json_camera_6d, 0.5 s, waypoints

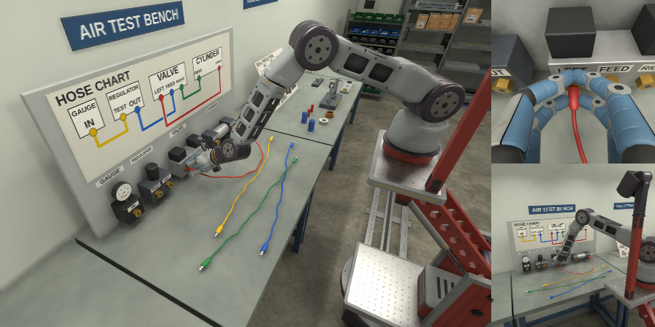R -214 11 1028, -73 23 65, 47 -52 71, 0, tips 18 -5 145, 18 4 145, -18 13 145, -18 -12 145. Camera 1556, 0 -80 -60
{"arm": {"position": [-0.214, 0.011, 1.028], "rotation": [-0.505, -0.820, -0.271, 0.469, -0.524, 0.711], "gripper": 0.000, "thumb": [0.018, -0.005, 0.145], "index": [0.018, 0.004, 0.145], "middle": [-0.018, 0.013, 0.145], "ring": [-0.018, -0.012, 0.145]}}

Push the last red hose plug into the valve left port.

{"arm": {"position": [-0.213, 0.012, 1.027], "rotation": [-0.509, -0.818, -0.270, 0.468, -0.526, 0.710], "gripper": 0.030, "thumb": [0.018, -0.023, 0.147], "index": [0.018, 0.023, 0.147], "middle": [-0.018, 0.025, 0.147], "ring": [-0.018, -0.025, 0.147]}}
